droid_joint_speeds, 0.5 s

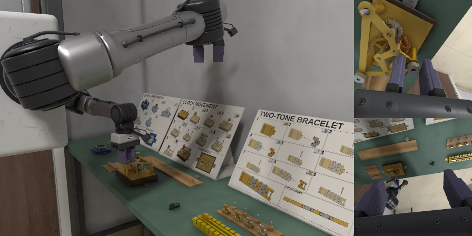R joints 108 1 -84 52 -79 105 -126, 607 22 452, 0 0 -100, 0 -100 0, 94. L joints 59 51 -84 130 63 -88 2, 358 195 90, 1 0 -100, -97 -24 0, 26. Torso joints 357. Base. Camera -39 -776 424, 53 83 -17, 84 -54 -2

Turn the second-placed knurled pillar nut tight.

[0.00, 0.00, 0.00, 0.00, 0.00, 0.00, 0.00, 0.00, -0.24, -0.03, 0.29, 0.00, -0.05, -0.16, 2.15, 0.72, 0.000, 0.000, 0.000, 0.000]
